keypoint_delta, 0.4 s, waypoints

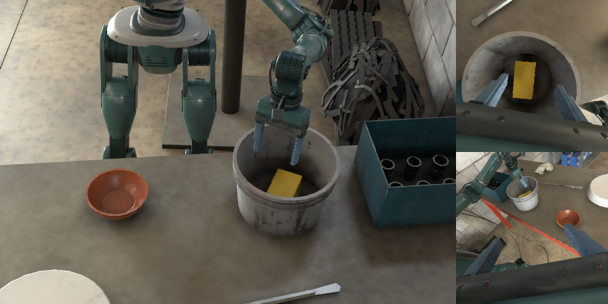R -308 821 1329, 64 59 -49, -63 4 -78, 110. L 147 1057 1012, -8 96 -26, -87 6 49, 82. Camera 1257, 3 72 69, 100 -4 0

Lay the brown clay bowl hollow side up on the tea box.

R500500500 L356500538540515526481485466
